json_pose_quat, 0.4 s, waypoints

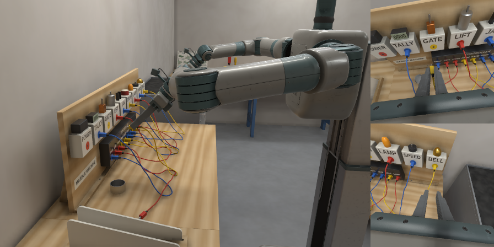R 649 -546 257, 70 -1 -71, 0 -100 0, 24. L 710 79 227, 70 2 -71, 1 -100 -1, 12. Base. Camera 439 1114 583, 8 -95 -31, -100 -8 1
{"right": {"position": [0.649, -0.546, 0.257], "rotation": [0.003, 0.924, 0.000, 0.381], "gripper": 0.024}, "left": {"position": [0.710, 0.079, 0.227], "rotation": [0.006, -0.925, -0.006, -0.380], "gripper": 0.012}, "base": [0.000, 0.000, 0.000]}

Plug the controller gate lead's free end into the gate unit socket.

{"right": {"position": [0.649, -0.546, 0.258]}, "left": {"position": [0.733, 0.071, 0.224], "rotation": [-0.003, -0.924, 0.000, -0.383], "gripper": 0.000}}
